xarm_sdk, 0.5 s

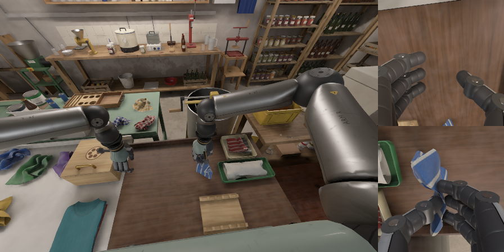R 452 -108 199, 0 -1 -100, -3 100 -1, 1, tips 0 -7 143, 23 4 144, 0 11 147, -23 4 145. L 466 258 187, -1 0 -100, 98 -18 0, 40, tips 0 30 145, 23 -28 147, 0 -28 147, -23 -28 147. Base. Camera 135 -8 777, 68 -8 -73, -11 -99 0
right.set_servo_cartesian([452.2, -107.7, 199.3, -179.7, 0.2, -178.2])
right.set_gripper_position(4)
right.move_thumb(0.0, -6.9, 143.0)
right.move_index(23.0, 4.1, 144.3)
right.move_middle(0.0, 11.5, 147.1)
right.move_ring(-23.0, 4.3, 144.6)
left.set_servo_cartesian([466.4, 257.7, 186.6, -179.7, 0.2, 79.8])
left.set_gripper_position(270)
left.move_thumb(0.0, 29.7, 145.1)
left.move_index(23.0, -28.0, 146.7)
left.move_middle(0.0, -28.0, 146.7)
left.move_ring(-23.0, -27.8, 146.7)
base.move(0.0, 0.0, 0.0)

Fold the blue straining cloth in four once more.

right.set_servo_cartesian([451.1, -111.2, 203.5, -179.7, 0.1, -179.5])
right.set_gripper_position(3)
right.move_thumb(0.0, 0.7, 139.7)
right.move_index(23.0, 2.1, 143.5)
right.move_middle(0.0, 2.2, 143.9)
right.move_ring(-23.0, 3.1, 144.3)
left.set_servo_cartesian([466.4, 257.9, 185.9, -179.7, 0.2, 79.8])
left.move_thumb(0.0, 29.9, 145.1)
left.move_index(23.0, -27.6, 146.6)
left.move_middle(0.0, -28.1, 146.6)
left.move_ring(-23.0, -27.9, 146.7)
base.move(0.2, -0.1, 0.0)
